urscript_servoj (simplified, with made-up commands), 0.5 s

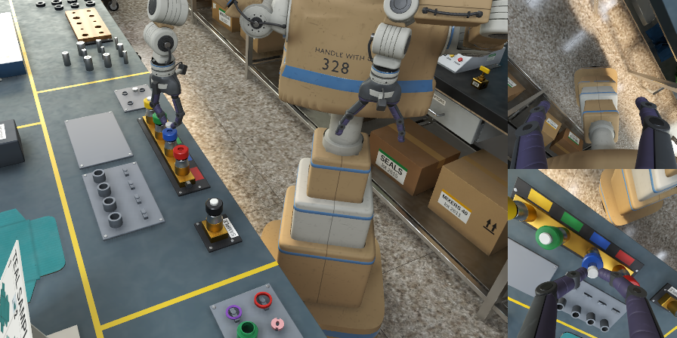R joints 2 128 -18 128 -53 20 62, 233 -490 126, 0 0 -100, 40 92 0, 14, tips 0 -15 146, 0 16 147. L joints 121 -2 -89 105 -81 29 -70, 282 31 193, 0 0 -100, 0 -100 0, 126, tips 0 75 146, 0 -74 147. Torso joints 501. Base. Camera 1257 -131 828, -77 -9 -63, -15 99 4
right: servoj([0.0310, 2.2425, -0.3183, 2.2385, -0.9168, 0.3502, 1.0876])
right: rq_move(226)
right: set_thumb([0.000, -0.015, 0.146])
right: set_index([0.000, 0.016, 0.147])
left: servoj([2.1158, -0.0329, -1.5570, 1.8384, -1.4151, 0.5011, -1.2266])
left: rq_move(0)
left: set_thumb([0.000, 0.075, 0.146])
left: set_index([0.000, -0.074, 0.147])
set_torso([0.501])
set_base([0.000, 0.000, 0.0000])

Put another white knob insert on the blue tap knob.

right: servoj([0.0283, 2.2362, -0.3220, 2.2395, -0.9125, 0.3405, 1.0865])
right: rq_move(255)
right: set_thumb([0.000, -0.008, 0.144])
right: set_index([0.000, 0.007, 0.144])
left: servoj([2.1152, -0.0320, -1.5576, 1.8376, -1.4149, 0.5014, -1.2282])
set_base([0.000, 0.000, 0.0001])
